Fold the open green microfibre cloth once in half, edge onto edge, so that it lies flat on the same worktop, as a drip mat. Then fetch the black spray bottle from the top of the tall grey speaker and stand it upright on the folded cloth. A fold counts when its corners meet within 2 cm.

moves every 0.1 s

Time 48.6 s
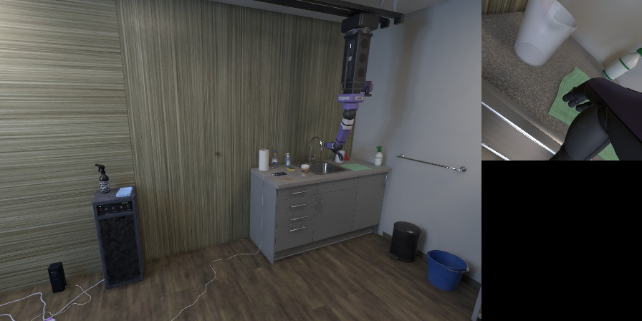C514 R793673959500600500592500540093t515490622i521603619m504605623r487605619l472601598e757614874

hold
B505500500
B518500500
B531500500
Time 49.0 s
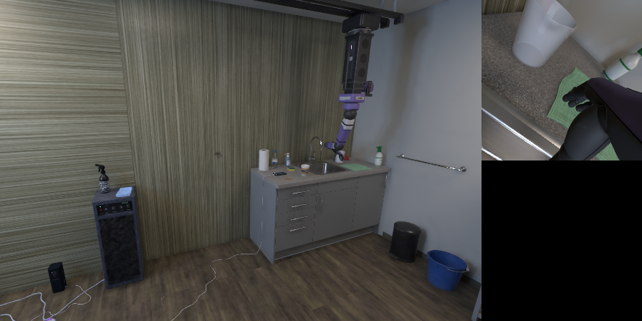C514 R796673961500600500592500540093t515490622i521603619m504605623r487605619l472601598e759614875

B536500500
B529500500
B514500500
hold
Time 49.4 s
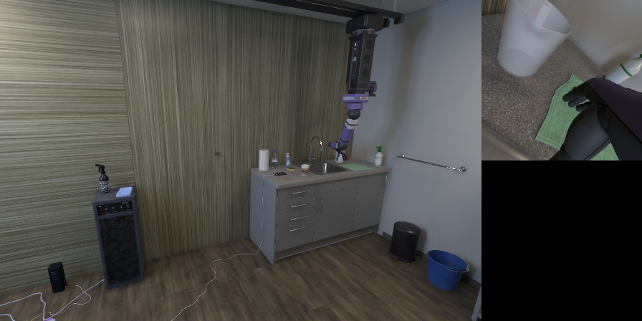C514 R806673965500600500592500540093t515490622i521603619m504605623r487605619l472602598e770614880

hold
hold
hold
hold
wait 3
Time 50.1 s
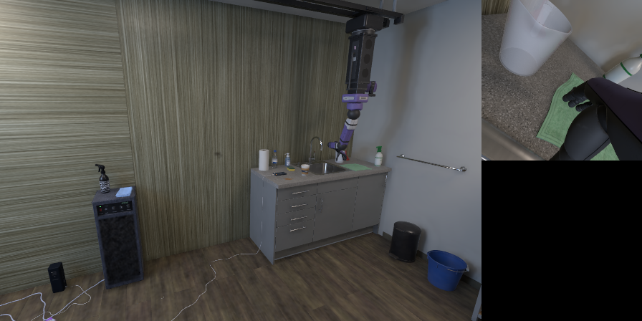C514 R805673965500600500592500540093t515490622i521603619m504605623r487605619l472602598e770614880

R501500500501501501500
R503501500503502502500
R505502500505504503500
R506502500506505504500
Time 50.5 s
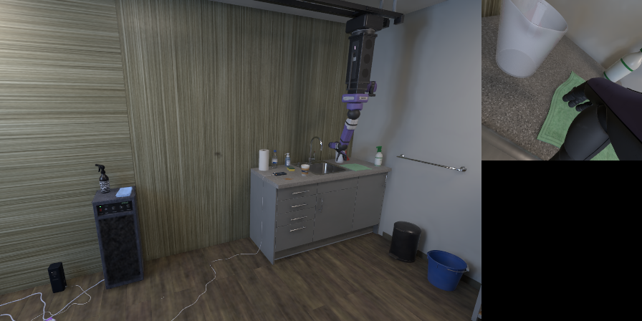C514 R807673965497600505593501536093t515490622i521603619m504605623r487605619l472602598e771615878

R507501501507506505500
R508502499508507506500
R509501498509509507500
R509502497509510508500
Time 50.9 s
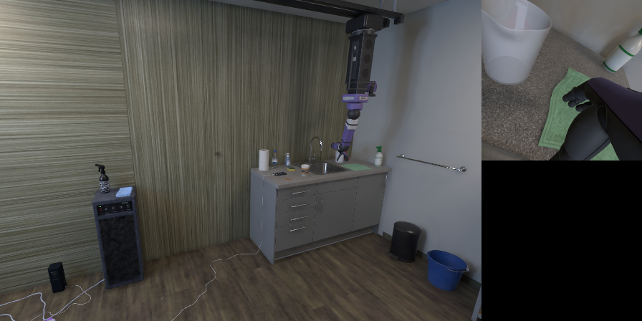C514 R810674965489598517596506526093t515490622i521603619m504605623r487605619l472602598e773616874

R509501497510511509500
R510500495511511509500
R510499492512512510500
R510499490512514511500
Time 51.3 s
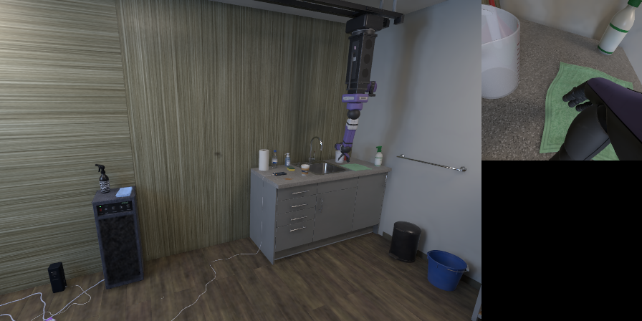C514 R814674963480591535598517512093t515490622i521603619m504605623r487605619l472602598e775619866

R509498488511515512500
R508497487511515513500
R507495484511516513500
R506495481510516514500
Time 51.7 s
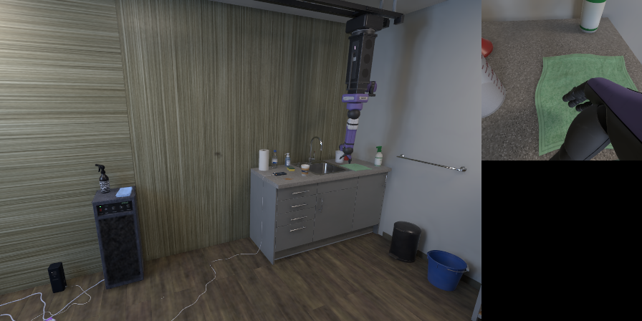C514 R817672958474580553594535494093t515490622i521603619m504605623r487605619l472602598e776621856

R505494480509517514500
R504494478509517514500
R502493477508518514500
R501492474507518513500
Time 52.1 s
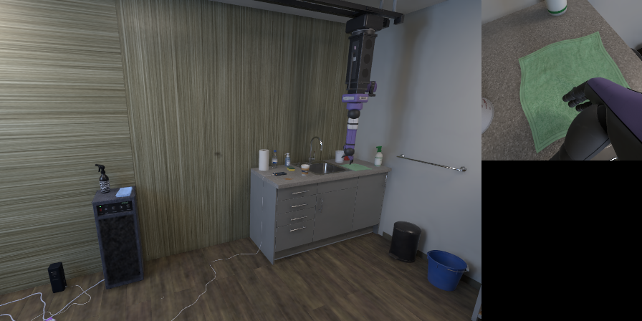C514 R818669949474568569581554477093t515490622i521603619m504605623r487605619l472602598e774621844

R499491474506518513500
R498492472505518513500
R497492473505518512500
R496492473504517511500
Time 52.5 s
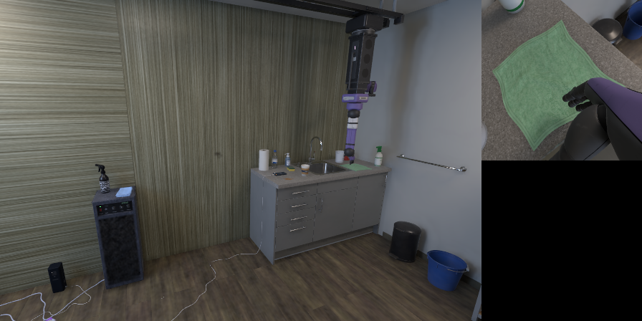C514 R818665938482559579562569463093t515490622i521603619m504605623r487605619l472602598e770621834

R495492472504517511500
R495492473503516510500
R494493474502515509500
R493493476501515508500
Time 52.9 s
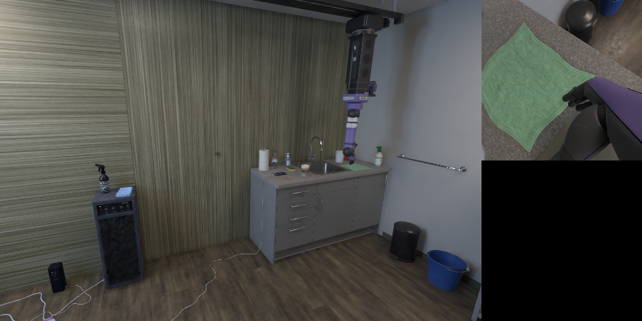C514 R816661927493554584543578454093t515490622i521603619m504605623r487605619l472602598e763619826

R493493477501514508500
R493493478501513507500
R494494480501512505500
R493495483500510505500
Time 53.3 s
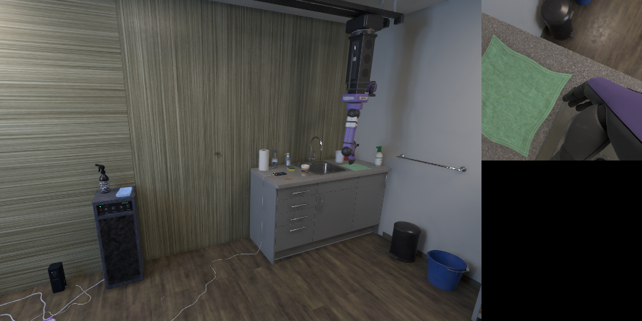C514 R814658918504553585526581448093t515490622i521603619m504605623r487605619l472602598e758617821

R494496486500509504500
R496496488501507503500e489497497
R496497489500506503500e490498499
R498498493500505502500
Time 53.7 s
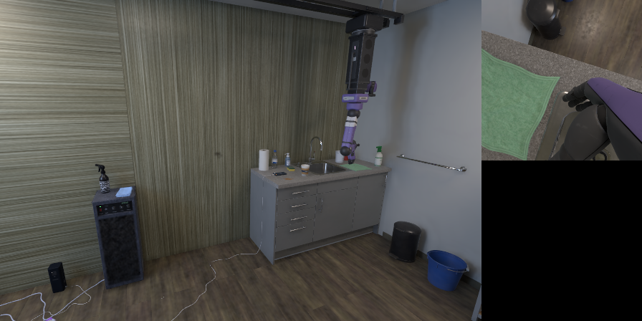C514 R812657913510553584517582446093t515490622i521603619m504605623r487605619l472602598e753616819

R498499496
hold
hold
hold
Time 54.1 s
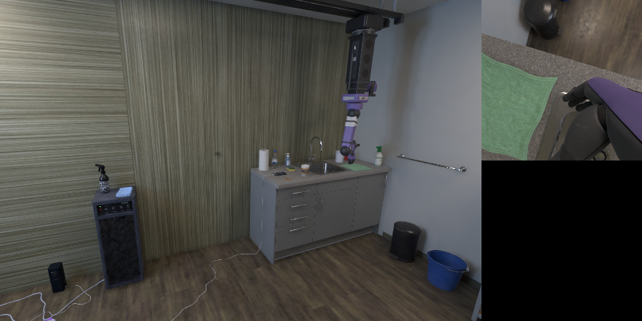C514 R812657912511553584516583446093t515490622i521603619m504605623r487605619l472602598e753615818

R509503504t500508500i500493502m500492500r500492500l500494503
R520507509499500499500t500512500i500489503m500488500r500488500l500492504
R533510517498498498500t500511500m500488500r500489500l500493504e519512535
R540514520497496498500t500511500i500492502m500488500r500490499l501494503e528513541
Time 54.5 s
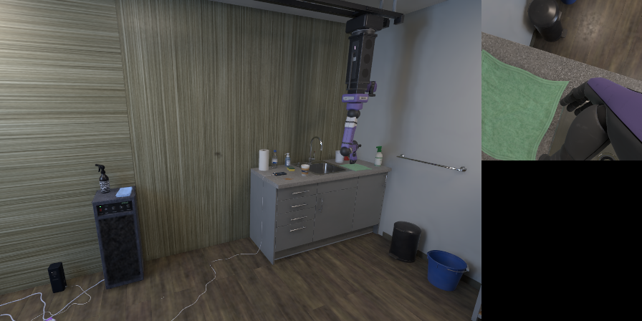C514 R821660917511554583519581445077t515502622i521593622m504593623r488593620l472594602e756618825

R546515523496495499500t500512500i500490501m500488500r500489500l501493503e536512542
R546517523496494499500t500503500m500501500r500492500l501492503e541507539
R547516524496494500500t501513499i500487500m500499499r500495500l500494502
R546517523495493502500t500499500i500497500m500497500
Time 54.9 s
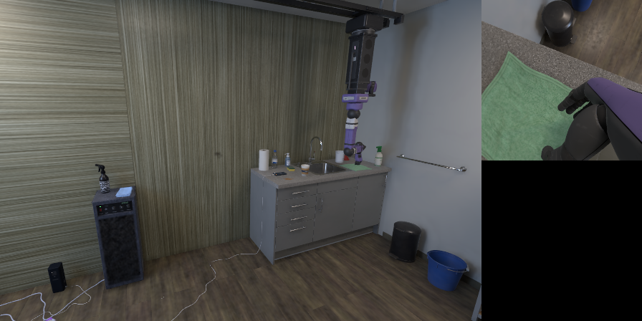C514 R840667927504559581524578442056t515513622i521580623m504588623r488584619l472585605e772622842

R544519522494493504500t500499500m500495500
R540522519493494506500t500498500m500496500
R524523512494496508500t500510499i500495500m500498500
R512520506495498507500t500502500i500501500m500499500
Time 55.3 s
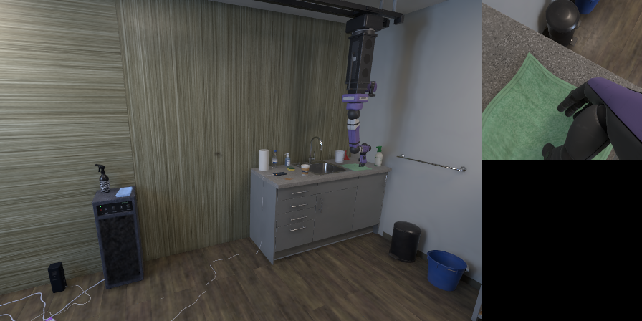C514 R854676933492565576522575438050t515516622i521579623m504582623r488583619l472585606e793619856

R503513501497499504500
hold
hold
hold
R499501500
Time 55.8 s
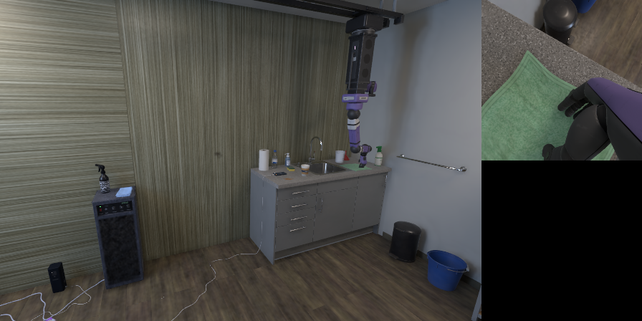C514 R854678934491566574520574436055t515513622i521583623m504582623r488583619l472585606e796618858

R500503500
R500504500
R500505499
R500506499
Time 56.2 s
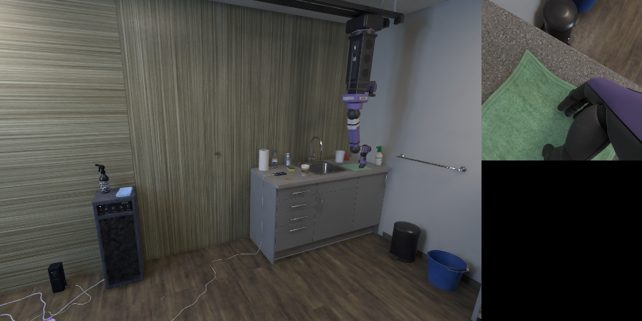C514 R854680934490566574521574436055t515513622i521583623m504582623r488583619l472585606e795618858

R500506500
R500505500
R500505500
R500505500
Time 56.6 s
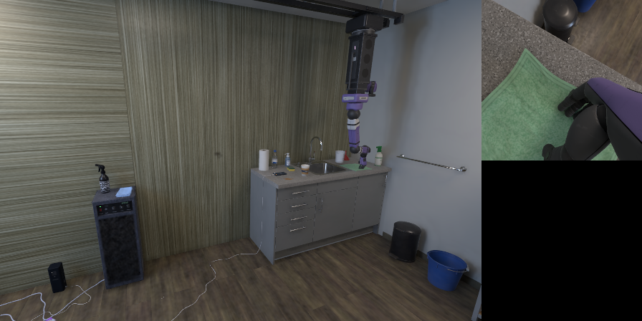C514 R854682933491566574520574436054t515513622i521582623m504581623r488582619l472585606e794618857

R500500500
R499499500m500503500
R499499500r500502500
hold
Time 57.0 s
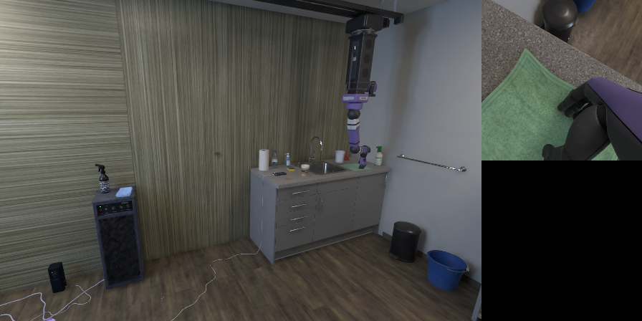C514 R854682934491566574520574436055t515513622i521582623m504582622r488583619l472585606e794618857

hold
Rm500501501
R500500499
R503501493
R507502485500500501500m500502500
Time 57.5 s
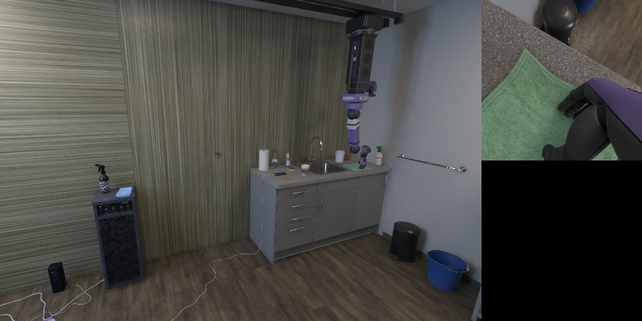C514 R855682932490566574521574436055t515512622i521582623m504581623r488583619l472585606e794618857

R511502476
R513501472500500500500
R513501469
R513501470m500504500
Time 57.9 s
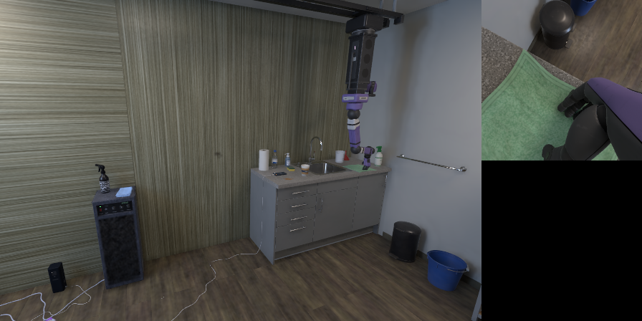C514 R860682920490566574520574436054t515512622i521581623m504581623r488582619l472585606e795618854

R512501472
R510500477500500499500i500502500
R506493485502498497500m500504501r499502500
R501485493505497494500m500504501
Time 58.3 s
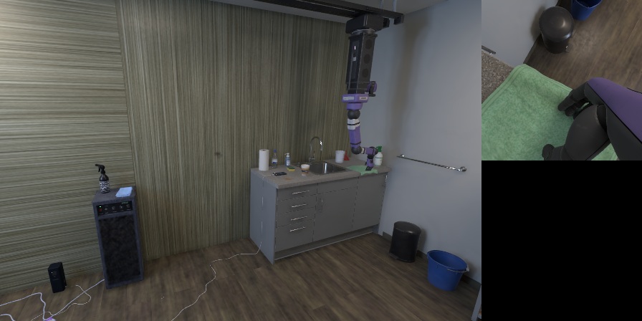C514 R864680913491565575523575438056t515513622i521583623m504584623r487583619l472585606e795619851

R498480489507496492500m500501500r500501500
R493481478508496491500m500498500
R491489462509498493500i500499500r500499500
R486500451509500495500m500498500r500499500
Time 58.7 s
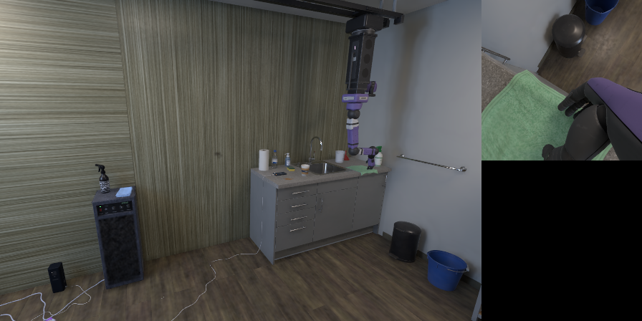C514 R861674902495557582534579448056t515512622i521583623m504583623r487583619l472585606e786621845

R485508445508502497500
R483513447507502499500
R482524460508501503500
R479537476510499508500
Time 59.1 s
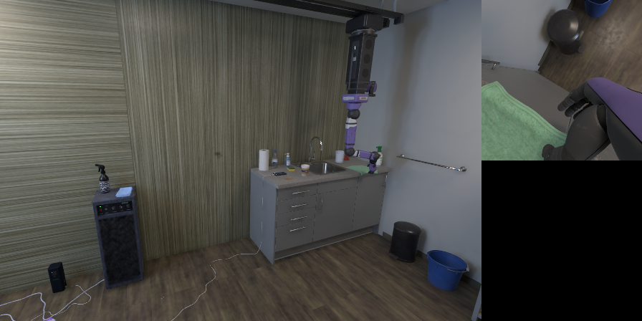C514 R854681882496547588532584457055t515512622i521582623m504583623r487583619l472585606e774622843

R480543493512497512500
R485540503511496513500
R491529508509496512500
R494519508506498510500
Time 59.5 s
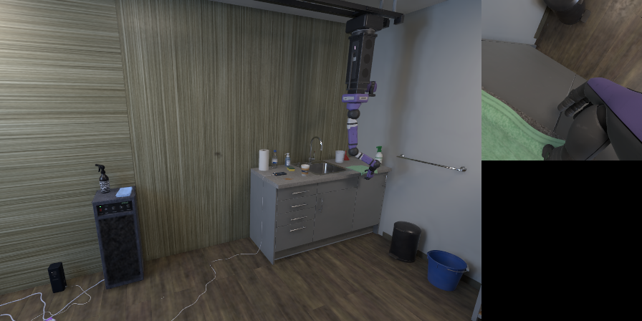C514 R847695884484530594518594472055t515512622i521582623m504583623r487583619l472585606e783621841

R498509504503499506500
hold
hold
hold
Rt499494500i500494500m500495500r500495500l500495501
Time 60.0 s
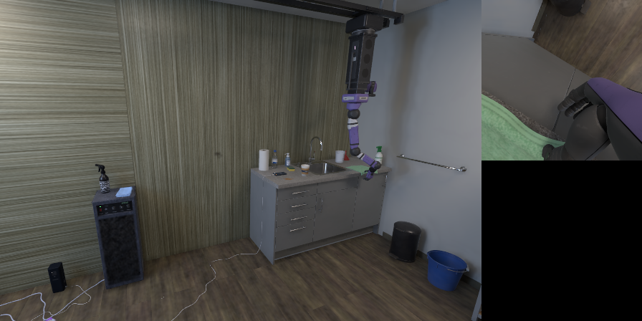C514 R847697884483529594515595474055t515512622i521582623m504582623r487583619l472584606e787621840

Rt498486501i501494501m499492502r499491501l498486502
Rt498486500i501493501r498494502l497491502
Rt498486499i501493500m499493501r498494502l497493501
Ri500492500m500493501r499494501l498493501
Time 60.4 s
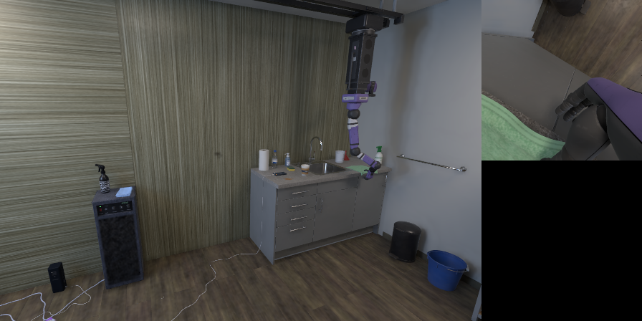C514 R847697884483529594515595474063t513495622i522573624m503573625r485574621l469573608e787621840

Ri500492499m500492500r501492500l499493500
Ri500494500m500491500r501491500l501494500
Ri499493499m501490499r501491499l502494500
Ri499494499m501490498r501490499l502495500
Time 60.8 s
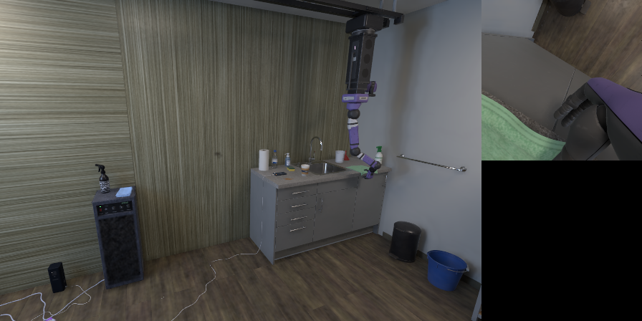C514 R847697884483529594515595474055t512493622i522564623m504561625r486563621l470564608e787621840

Ri499492498m501492498r501491498l502495500
Ri500493498l503494499
Ri500494499
Ri500494499
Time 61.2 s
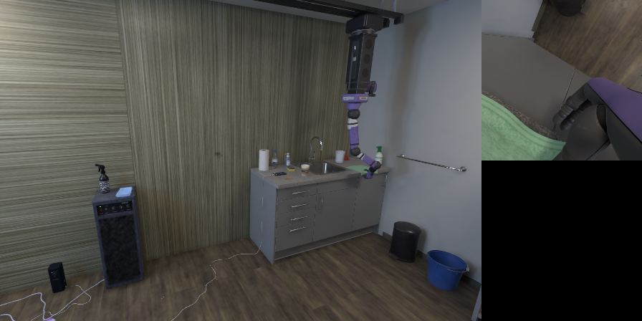C514 R847697884483529594515595474048t512492622i521556621m504555623r487556619l473557607e787621840

R500500502i500497499
R499500504i500501500l500499500
R499500506
R499499506
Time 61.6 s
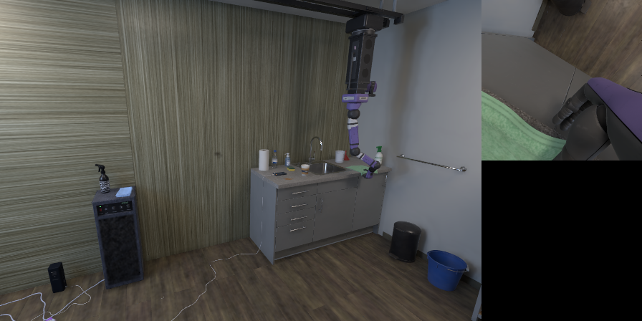C514 R847697886483529594515595474048t512492622i521555621m504555623r487556619l473556607e787621840

R499499506l500501500
R499499505
R499499505
R499499505l500499500
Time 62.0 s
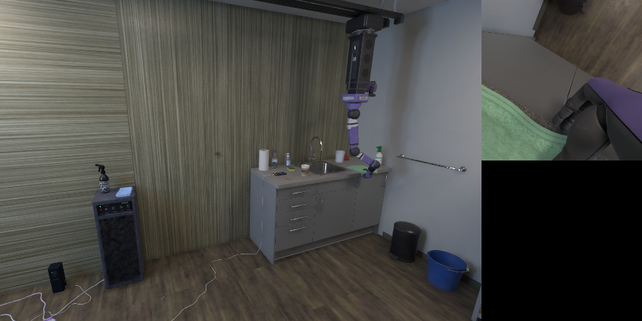C514 R847696888483529594515595474048t512492622i521555621m504555623r487556619l473557607e786621840

R498499505
R498500505
R499500505l500501500
R499500505
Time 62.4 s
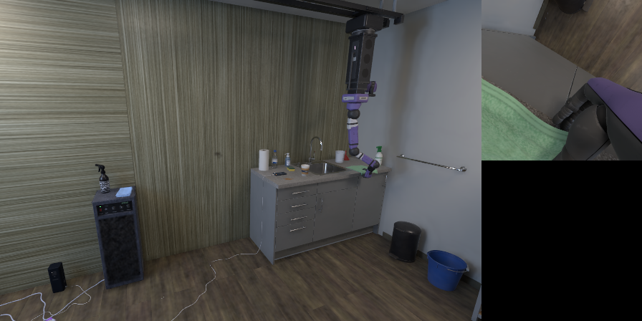C514 R846696890483529594515595474048t512492622i521555621m504555623r487556619l473557607e785621841

R499500505
R500500500l500499500
Rm499500500l501499500
Rl500499500
